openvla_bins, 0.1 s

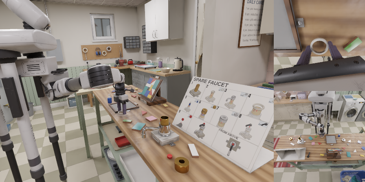R -100 136 1059, 6 96 26, 60 18 -78, 52. Base. Camera 439, -6 -96 -26

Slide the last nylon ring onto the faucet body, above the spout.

136 119 114 128 129 128 98 128 128 128
